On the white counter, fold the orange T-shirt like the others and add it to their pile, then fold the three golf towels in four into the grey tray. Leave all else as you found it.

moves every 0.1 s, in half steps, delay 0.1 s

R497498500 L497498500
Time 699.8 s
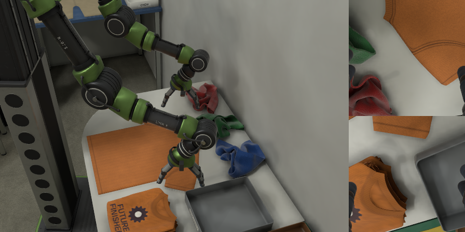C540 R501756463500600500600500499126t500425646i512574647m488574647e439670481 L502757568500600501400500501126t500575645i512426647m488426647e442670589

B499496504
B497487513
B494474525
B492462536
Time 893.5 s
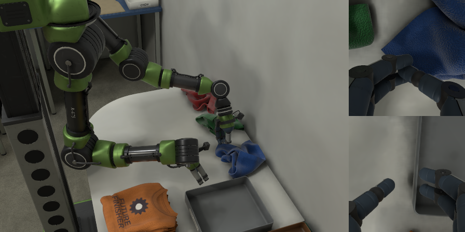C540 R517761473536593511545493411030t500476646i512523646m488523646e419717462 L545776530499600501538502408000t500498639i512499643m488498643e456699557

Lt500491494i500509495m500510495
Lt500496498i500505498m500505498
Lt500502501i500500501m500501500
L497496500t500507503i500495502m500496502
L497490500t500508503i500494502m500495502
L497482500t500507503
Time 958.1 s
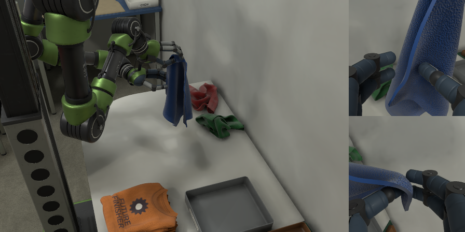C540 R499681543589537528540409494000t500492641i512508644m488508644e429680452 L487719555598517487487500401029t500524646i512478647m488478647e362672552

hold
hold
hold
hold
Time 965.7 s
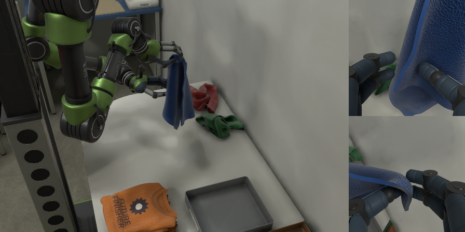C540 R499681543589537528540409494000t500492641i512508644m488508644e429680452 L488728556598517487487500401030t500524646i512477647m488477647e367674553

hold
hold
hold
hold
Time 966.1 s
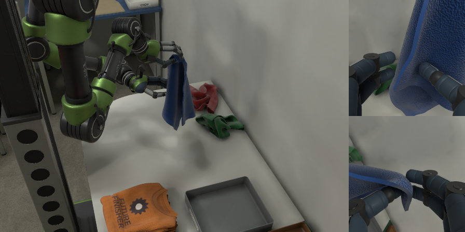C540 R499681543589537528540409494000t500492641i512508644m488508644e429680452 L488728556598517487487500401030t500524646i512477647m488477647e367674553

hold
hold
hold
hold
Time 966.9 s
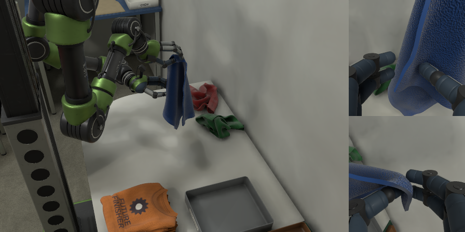C540 R499681543589537528540409494000t500492641i512508644m488508644e429680452 L488728556598517487487500401030t500524646i512477647m488477647e367674553

hold
hold
hold
hold
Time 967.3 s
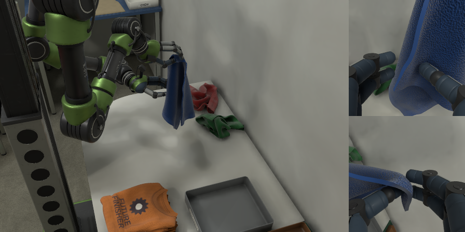C540 R499681543589537528540409494000t500492641i512508644m488508644e429680452 L488728556598517487487500401030t500524646i512477647m488477647e367674553

hold
hold
hold
hold
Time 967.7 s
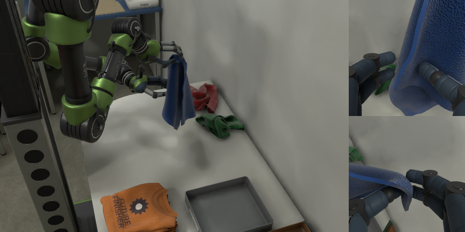C540 R499681543589537528540409494000t500492641i512508644m488508644e429680452 L488728556598517487487500401030t500524646i512477647m488477647e367674553

hold
hold
hold
hold
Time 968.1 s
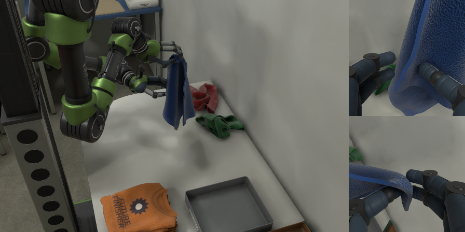C540 R499681543589537528540409494000t500492641i512508644m488508644e429680452 L488728556598517487487500401030t500524646i512477647m488477647e367674553

Lt500498500i500501500m500502500
Lt500494498i500505499m500505499
Lt500498500i500501500m500501500
Lt500491497i500507498m500507498
Lt500500501i500501500m500501500
Lt500495499i500505499m500505499
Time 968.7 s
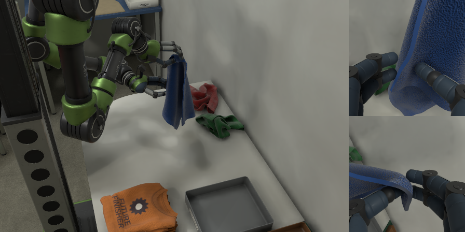C540 R499681543589537528540409494000t500492641i512508644m488508644e429680452 L488728556598517487487500401019t500518644i512482646m488482646e367674553

Lt500502502i500499501m500500501
Lt500494498i500504499m500505499
Lt500484493i500512496m500513496
Lt500478489i500517493m500517493
Lt500482491i500516494m500515494
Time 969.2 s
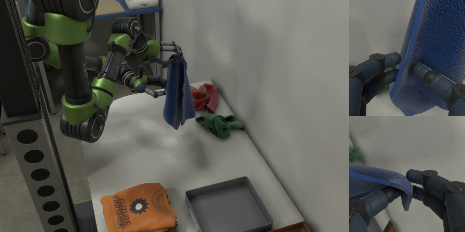C540 R499681543589537528540409494000t500492641i512508644m488508644e429680452 L488728556598517487487500401007t500511643i512487645m488488645e367674553

Lt500490496i500510497m500510496
Lt500486493i500513495m500513494
hold
Lt500482490i500516492m500517492
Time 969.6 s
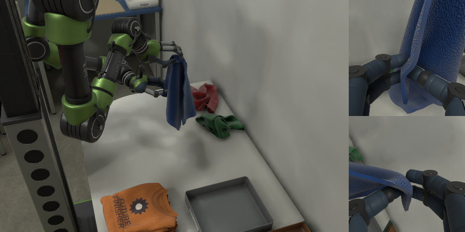C540 R499681543589537528540409494000t500492641i512508644m488508644e429680452 L488728556598517487487500401000t500505640i512492643m488492644e367674553

Lt500481489i500517492
L498498499m500517492
Li500517492
Lm500518492
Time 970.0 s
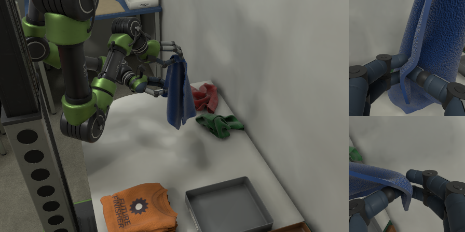C540 R499681543589537528540409494000t500492641i512508644m488508644e429680452 L488728556598517487487500401000t500504640i512493643m488493644e367674553

hold
Lt500481489
hold
Li500517491m500518491
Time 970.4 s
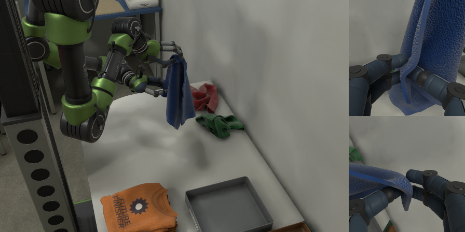C540 R499681543589537528540409494000t500492641i512508644m488508644e429680452 L488728556598517487487500401000t500505640i512493644m488494644e367674553

Lt500480488
Li500518491
hold
hold
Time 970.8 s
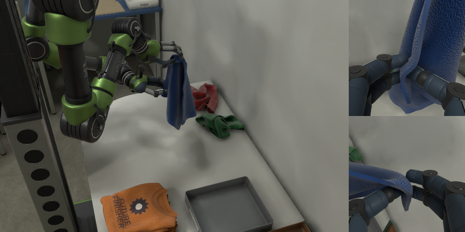C540 R499681543589537528540409494000t500492641i512508644m488508644e429680452 L488728556598517487487500401000t500504640i512493644m488494644e367674553

R500500497499500502500 L498498503502500501500
R500500493 L495496506506502502500
R501500488499500504500 L493492512514502505500
R501502483499498504500 L492488517521504509500
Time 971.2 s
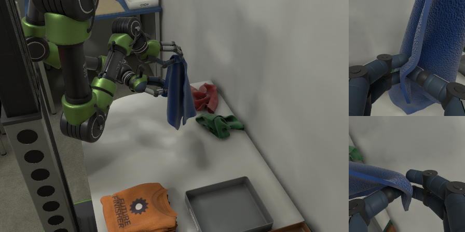C540 R499681542588538528541409494000t500492641i512508644m488508644e429680453 L488728556598518487487500401000t500504640i512493644m488494644e367674552

R500504477498498506500 L490482520527506511500
R500506474498498509500 L487480523532508514500
R498508473498498509500 L485478526533508516500
R498510473498498509500 L485474529538508516500
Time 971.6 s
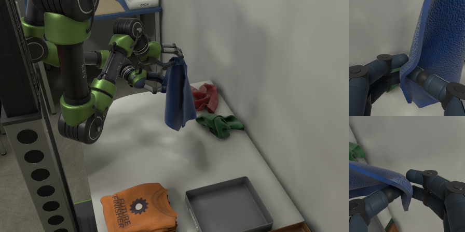C540 R499682539587541529544410496000t500492641i512508644m488508644e428680451 L486726559596525487483514402000t500504640i512493644m488494644e366673549

R498514473498498509500 L488472529538508516500
R498516473497498510500 L488470529538508516500
R498516476497498510500 L488470526538508516500
R498518476497498510500 L488468526538508516500
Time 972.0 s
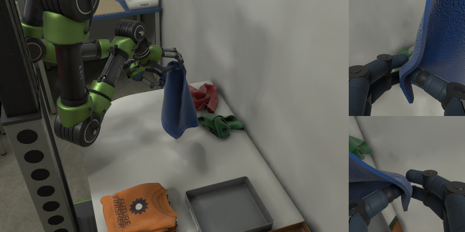C540 R499684535584546529549413497000t500492641i512508644m488508644e426680448 L484722564593536488476532408000t500504640i512493644m488494644e364672547

R497520478497498510500 L489466524541508516500
R496520479499498512500 L489464521541510516500
R495522481500498510500 L490464520539510515500
R493522482498498509500 L491462518538508516500
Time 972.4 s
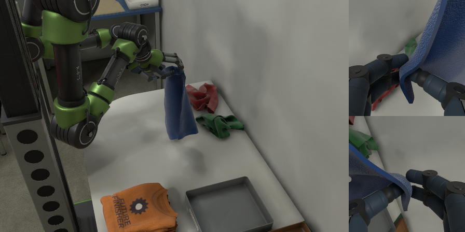C540 R498688531581551529554416499000t500492641i512508644m488508644e424679446 L482717568588546493468549419000t500504640i512493644m488494644e363672547

R493524482498498509500 L492462517538508516500
R494524485497498510500 L493460515538508516500
R493526487497498510500 L495460514538508516500
R492526491497498510500 L494460511538508516500
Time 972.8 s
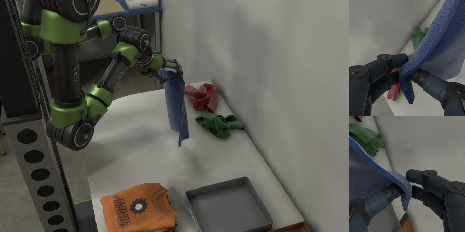C540 R497691529578555530558418500000t500492641i512507644m488508644e422679444 L481712571584554499460561431000t500504640i512493644m488494644e362672550

R490526493497498510500 L495460509538508516500
R489526494500498510500 L495462506536508515500
R491524495498498509500 L496464505533508513500
R492520497500500507500 L498468503530506510500
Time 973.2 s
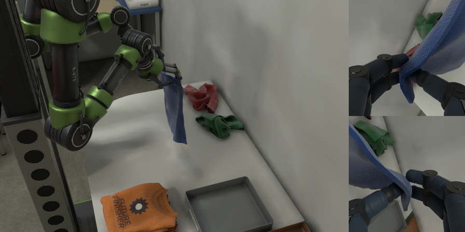C540 R496696527573561530563423502000t500492641i512507644m488508644e421679444 L480705574579561508450571450000t500504640i512494644m488494644e363673556

R494516498498500506500 L498476503523504510500
R495510496499500504500 L499484502515504507500
R497506498
L498496499504500501500
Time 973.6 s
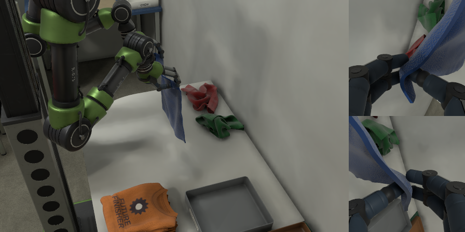C540 R495699527571563530566425502000t500492641i512507644m488508644e420679444 L480701574576564514445574461000t500504640i512494644m488494644e365674561

hold
hold
hold
hold
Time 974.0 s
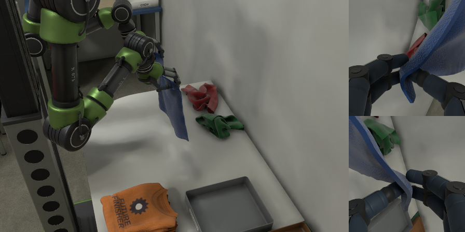C540 R495700527571564530566425502000t500492641i512507644m488508644e420678443 L480700574575564516444575464000t500504640i512494644m488494644e365674562

hold
hold
hold
hold
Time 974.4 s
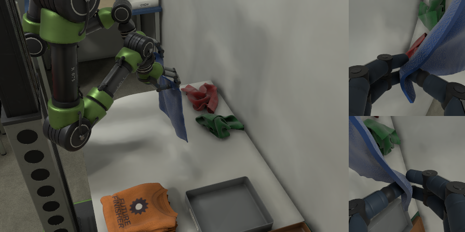C540 R495700527571564530566425502000t500492641i512507644m488508644e420678443 L480700574575564516444575464000t500504640i512494644m488494644e365674562

hold
hold
hold
hold
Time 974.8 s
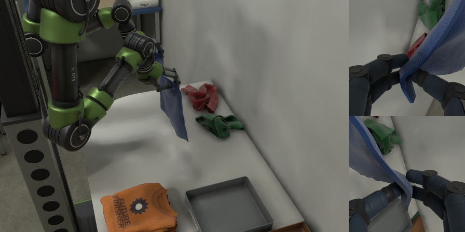C540 R495700527571564530566425502000t500492641i512507644m488508644e420678443 L480700574575564516444575464000t500504640i512494644m488494644e365674562

hold
hold
hold
hold
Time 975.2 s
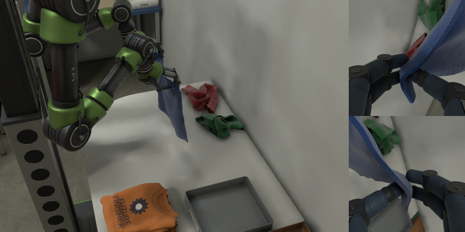C540 R495700527571564530566425502000t500492641i512507644m488508644e420678443 L480700574575564516444575464000t500504640i512494644m488494644e365674562

hold
hold
hold
hold
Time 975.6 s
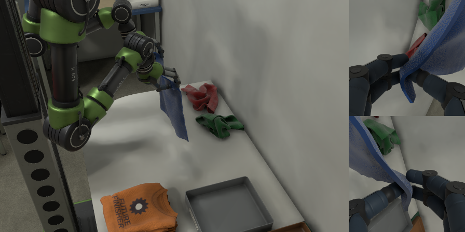C540 R495700527571564530566425502000t500492641i512507644m488508644e420678443 L480700574575564516444575464000t500504640i512494644m488494644e365674562

hold
hold
hold
hold
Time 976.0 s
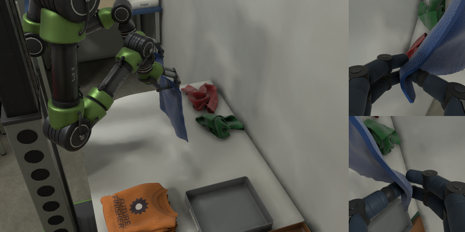C540 R495700527571564530566425502000t500492641i512507644m488508644e420678443 L480700574575564516444575464000t500504640i512494644m488494644e365674562

hold
hold
hold
hold
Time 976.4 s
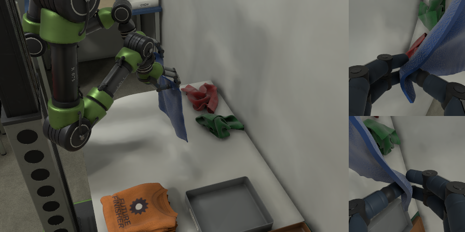C540 R495700527571564530566425502000t500492641i512507644m488508644e420678443 L480700574575564516444575464000t500504640i512494644m488494644e365674562

hold
hold
hold
hold
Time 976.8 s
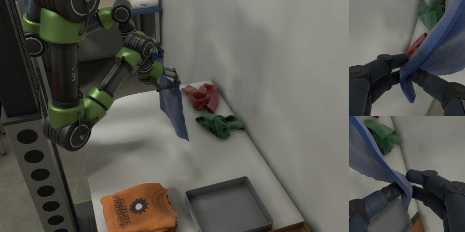C540 R495700527571564530566425502000t500492641i512507644m488508644e420678443 L480700574575564516444575464000t500504640i512494644m488494644e365674562

hold
hold
hold
R495500496 L495500496
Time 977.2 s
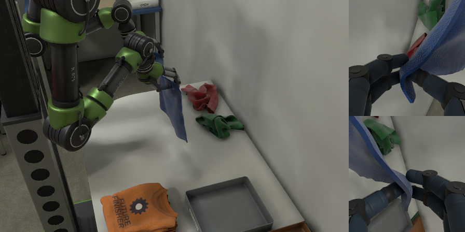C540 R495700527571564530566425502000t500492641i512507644m488508644e420678443 L480700574575564516444575464000t500504640i512494644m488494644e365674562

R493502492 L493502492
R488506483 L487504485499502502500
R483508477499500502500 L483508479
R479510471 L478510473499500502500
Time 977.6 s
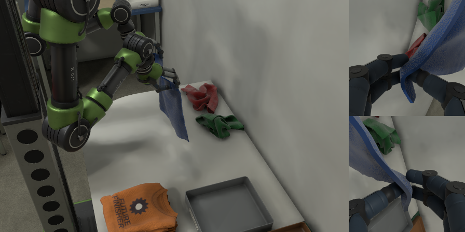C540 R494700526571564530566425502000t500492641i512507644m488508644e419678442 L479700573575564516444574464000t500504640i512494644m488494644e364674562

R476512469 L476512472500500503500
R476512469500500503500 L475512470
R476512466 L476512469
R476512466499500504500 L474512468499500502500
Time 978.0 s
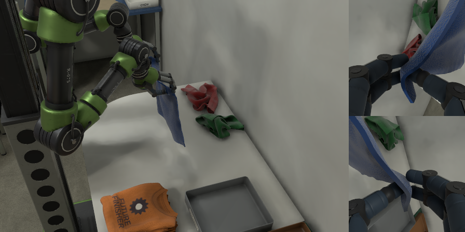C540 R490702521570565530567426503000t500492641i512507644m488508644e415676437 L475702569574565515443574464000t500504640i512494644m488494644e360672565

R476512466 L474512468498500503500
R477512467 L475512470
R477512467499498502500 L475512470
R477512467 L476512469500500503500
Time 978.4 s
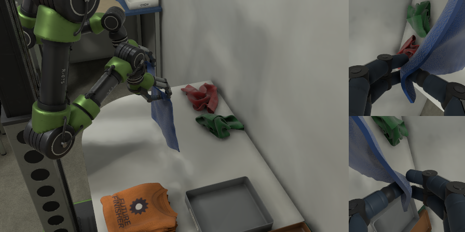C540 R486704516569566530569427503000t500492641i512507644m488508644e411674431 L471704564573566515442573463000t500504640i512494644m488494644e356670570

R477514467499500502500 L476514469
R476512469 L475514470
R479512471499500502500 L478512473499500502500
R483508477 L481508478
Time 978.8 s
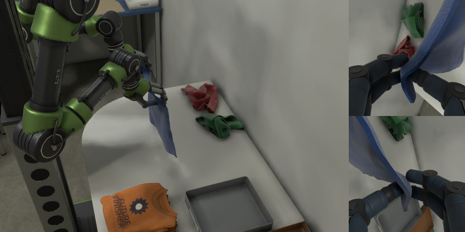C540 R482707510568567530569428504000t500492641i512507644m488508644e407670426 L467707559573567515441572463000t500504640i512494644m488494644e354669576

R488506483500500503500 L488506483
R493504490 L493504490499502502500
hold
hold
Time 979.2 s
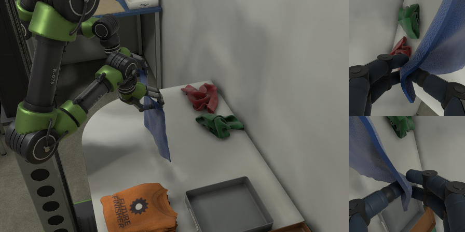C540 R480708507568568530570429504000t500492641i512507644m488508644e404668423 L465708556572567515441572463000t500504640i512494644m488494644e353668581

hold
hold
hold
hold
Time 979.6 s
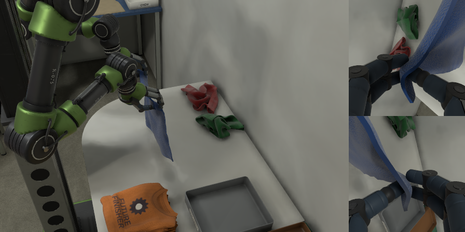C540 R480708507567568530570429504000t500492641i512507644m488508644e403668423 L464708556572568514440571463000t500504640i512494644m488494644e353668580

L500500503
hold
R502500501
hold
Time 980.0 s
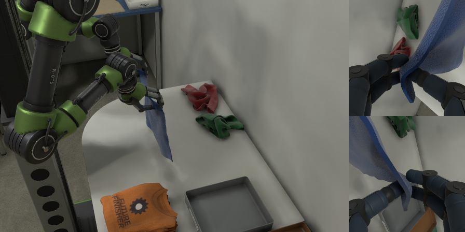C540 R480708507567568530570429504000t500492641i512507644m488508644e404668423 L465708556572568514440571463000t500504640i512494644m488494644e353668580

hold
hold
hold
hold
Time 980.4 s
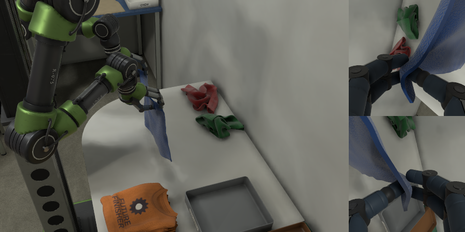C540 R480708507567568530570429504000t500492641i512507644m488508644e404668423 L465708556572568514440571463000t500504640i512494644m488494644e353668580

hold
R500502500 L500500500
R500504500 L503502500
R504508501499500502500 L504506501
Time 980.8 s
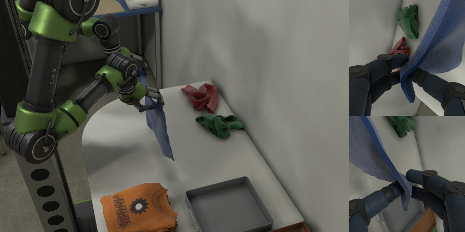C540 R480708507567568530570429504000t500492641i512507644m488508644e404668423 L464708556572568514440571463000t500504640i512494644m488494644e353668580

R506510502 L506512502499500502500
R510514503 L509516505
R512518504499500502500 L512520504500500503500
R516524505 L516522505500500503500
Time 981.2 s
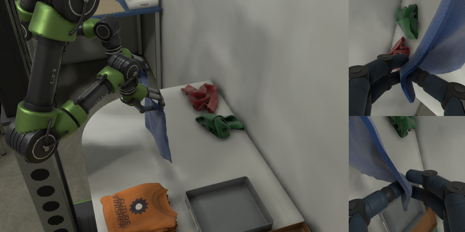C540 R481710507567568529570429504000t500492641i512507644m488508644e404669424 L465710556572568514440571463000t500504640i512494644m488494644e354668579

R518526506498500503500 L518526506
R521528506 L522528507498500503500
R524530508499500504500 L524530508499500504500
R528530509499500504500 L528530509498500506500
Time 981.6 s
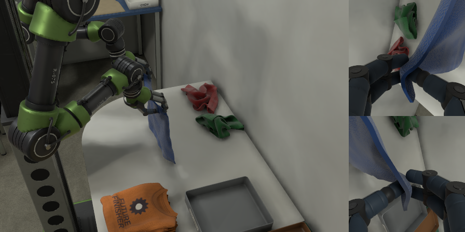C540 R483713508566569529571430504000t500492641i512507644m488508644e404670428 L468713557571569514439570463000t500504640i512494644m488494644e356670576

R533530510498500506500 L533530510
R536530512498500506500 L536530512498500506500
R539530512498498506500 L540530513498500506500
R540530513498498506500 L540530513498500506500
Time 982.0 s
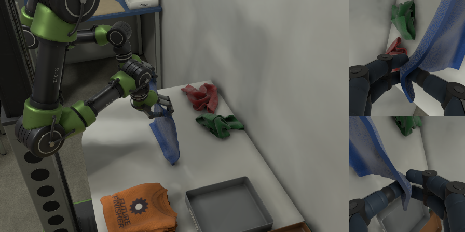C540 R489719510564572528573432505000t500492641i512507644m488508644e406673434 L473719559569572513437568462000t500504640i512494644m488494644e361673572

R540530513498500506500 L539530512498500506500
R536530512498500506500 L536530512498500506500
R534530511498500506500 L534530511498500506500
R530530510498500506500 L531530512498500506500
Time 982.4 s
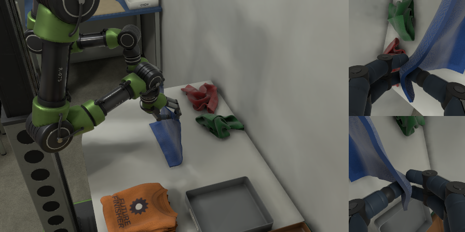C540 R496724512561574528576435506000t500492641i512507644m488507644e410676441 L480724561566574512434565461000t500504640i512494644m488494644e369676568

R530532510498500506500 L530530510498500506500
R528532509498500506500 L528532509498500506500
R528532509497500508500 L528532509500500507500
R528532509497500508500 L528532509500500507500
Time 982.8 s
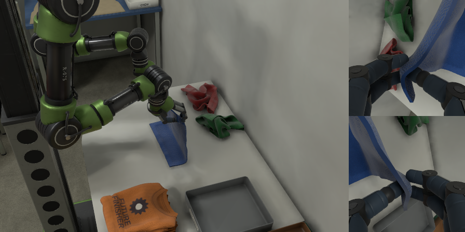C540 R500729513559576527578437507000t500492641i512507644m488507644e414678446 L485729562564576512432562461000t500504640i512494644m488494644e376678567

R528530509497500508500 L525532510498500506500
R527532508498500506500 L525532510497502508500
R524530508498500506500 L525530510
R524530508498500506500 L524530508498500506500
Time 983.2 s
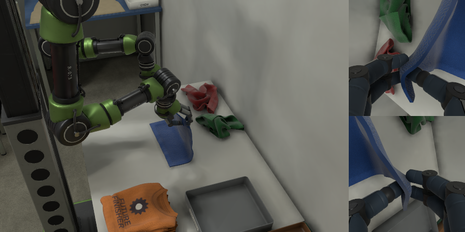C540 R506735515555579526580441508000t500492641i512507644m488507644e419679451 L490735564560579510430559460000t500504640i512494644m488494644e382679566

R524528508498500506500 L525528507498500506500
R525528507498500506500m500481491 L524528508498500506500
R525528507498500506500 L524528508498500506500
R524528508498500506500 L524528508498500506500
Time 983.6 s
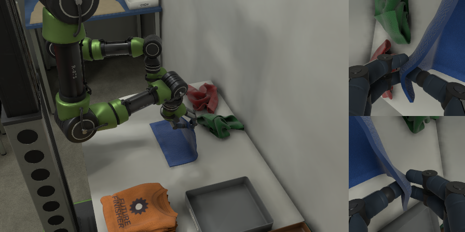C540 R509740516553581525582444509000t500492641i512507644m488507644e424680455 L494740565558581509428556460000t500504640i512494644m488494644e389680566

R524528508 L524528508
R524526508499498504500 L524526508499500504500
R522526507499498504500 L522526507499500504500
R522526507499500504500 L522526507499500504500
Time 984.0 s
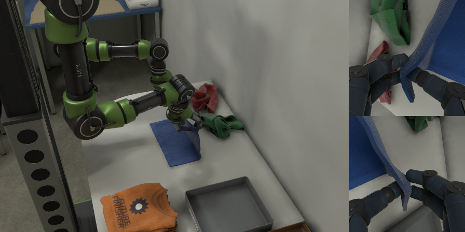C540 R514745518550583524584447509000t500492642i512507644m488507644e429681459 L499745567555583508426553459000t500504640i512494644m488494644e395681566

R521526506498500506500 L522524507499500504500
R520522507 L521524506499500504500
R518522506499500504500 L518522506499500504500
R516518505499500504500 L516520505499500504500
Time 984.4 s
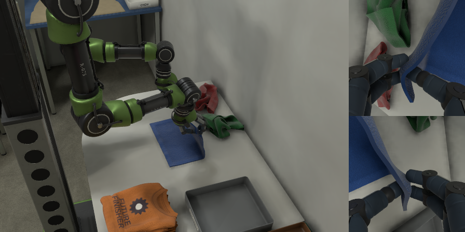C540 R518749519548584524585449510000t500492642i512507644m488507644e434681462 L502749568553584508425551459000t500504640i512494644m488494644e401681566

R513518503 L514516505
R512514504 L512514504498500503500
R508512503499500502500 L509510502
R506508502 L506508502
